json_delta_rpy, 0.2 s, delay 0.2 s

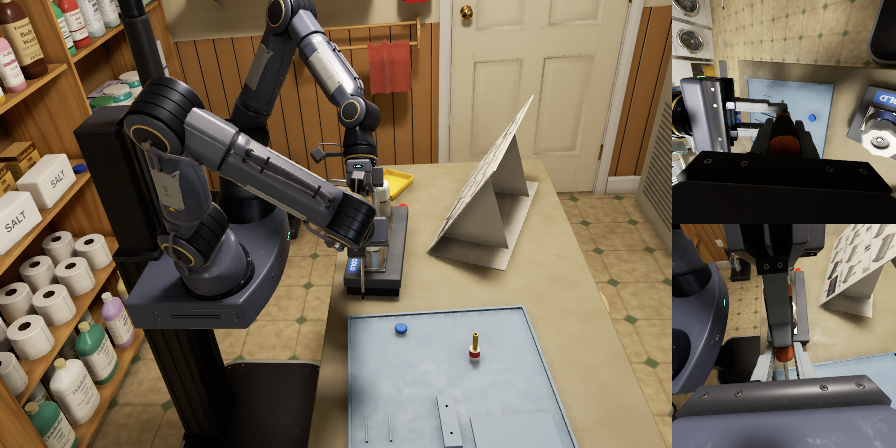R 391 -188 222, -1 70 -71, 100 1 0, 26. L 391 -161 240, 0 -66 -75, 0 75 -66, 29. Base. Camera 488 -1055 867, -14 81 -57, 99 10 -10

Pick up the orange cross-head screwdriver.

{"right": {"grip": 0.44}, "left": {"grip": 0.00}}
